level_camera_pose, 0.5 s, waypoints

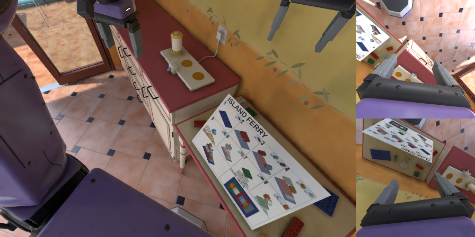R 272 208 370, 0 100 0, -89 0 46, 94. L -158 277 446, 0 100 0, -89 0 46, 94. Base. Camera 739, 0 82 57, 100 0 0
R568552342500600500411500546094 L460569362500600500411500546094 B500500500

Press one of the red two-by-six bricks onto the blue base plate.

R568552343500600500411500546094 L461569362500600500411500546094 B616500502
